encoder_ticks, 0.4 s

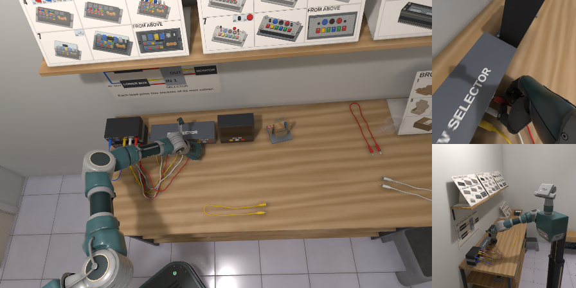R joints 77 14 127 74 -81 -38 37, 430 -574 19, 45 19 -87, -53 -73 -43, 0, tips 18 36 105, 19 56 107, 7 44 65, -10 41 58, -21 41 52. Torso joints 852. Base. Camera -161 -434 1276, 38 -18 -91, -61 -79 -10
2930,2204,3490,2887,1122,1617,2473,0,18,36,105,19,56,107,7,44,65,-10,41,58,-21,41,52,852,0,0,2048

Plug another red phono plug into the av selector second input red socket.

2918,2215,3474,2840,1085,1602,2530,0,21,55,93,23,37,94,7,45,63,-10,42,56,-21,41,52,852,0,0,2048
